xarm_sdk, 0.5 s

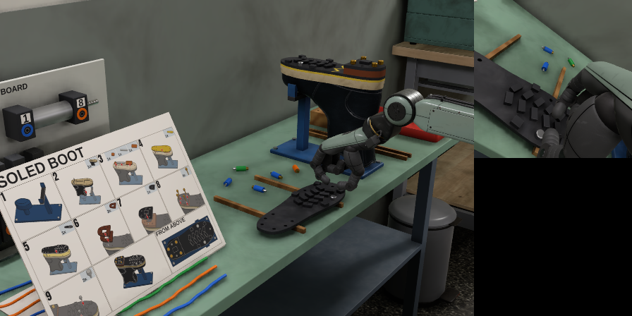R 509 147 830, 8 6 -100, 96 25 9, 9, tips 23 36 129, 24 75 131, 8 53 83, -14 49 76. Base. Camera -459 1106 1453, 76 -53 -38, -58 -82 0
arm.set_servo_cartesian([509.4, 146.9, 829.5, 174.8, -2.0, 105.0])
arm.set_gripper_position(66)
arm.move_thumb(22.6, 36.1, 129.0)
arm.move_index(23.6, 75.3, 131.3)
arm.move_middle(8.2, 53.2, 82.8)
arm.move_ring(-13.6, 48.8, 75.7)
base.move(0.0, 0.0, 0.0)

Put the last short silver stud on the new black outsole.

arm.set_servo_cartesian([565.5, 120.9, 921.0, 174.8, -1.2, 97.6])
arm.set_gripper_position(58)
arm.move_thumb(21.7, 36.3, 129.0)
arm.move_index(23.6, 76.3, 130.3)
arm.move_middle(8.2, 52.2, 88.8)
arm.move_ring(-13.6, 48.3, 79.4)
